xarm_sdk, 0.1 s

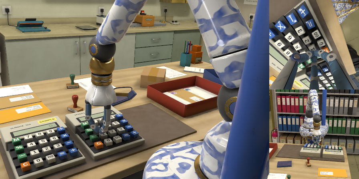R 423 155 77, 0 1 -100, -56 83 1, 0, tips 0 -6 147, 6 3 147, -5 4 147. Base. Camera -241 437 487, 80 -48 -36, -49 -87 6
arm.set_servo_cartesian([423.4, 155.3, 76.8, 179.6, 0.3, -145.8])
arm.set_gripper_position(0)
arm.move_thumb(0.0, -6.4, 146.6)
arm.move_index(6.5, 3.4, 146.6)
arm.move_middle(-5.4, 3.8, 146.9)
base.move(0.0, 0.0, 0.0)

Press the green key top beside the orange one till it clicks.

arm.set_servo_cartesian([421.8, 173.5, 74.6, 179.5, 0.2, -145.8])
arm.move_thumb(0.0, 3.2, 142.2)
arm.move_index(-5.7, -3.4, 139.8)
arm.move_middle(6.2, -3.4, 139.9)
base.move(0.0, -0.1, 0.0)
